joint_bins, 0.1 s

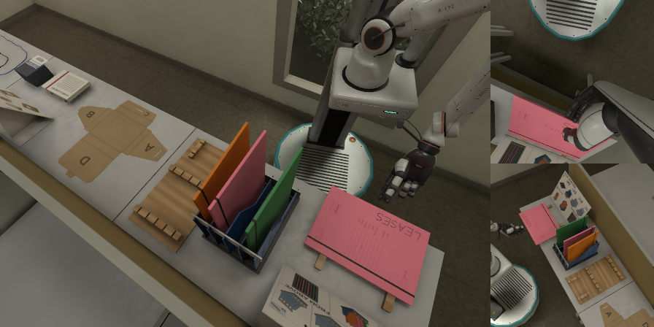R joints -52 41 137 -118 51 -10, 462 142 59, 90 -42 -16, -11 14 -98, 22, tips 21 45 176, 34 88 178, 9 88 178, -14 57 93, -31 55 84. Torso joints 564. Base. Camera 897 -220 874, -47 -17 -86, -26 97 -5

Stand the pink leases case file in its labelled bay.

126 141 125 117 140 129 40 128 128 128 128 128 128 128 128 128 128 128 128 128 128 128 128 128 128 128
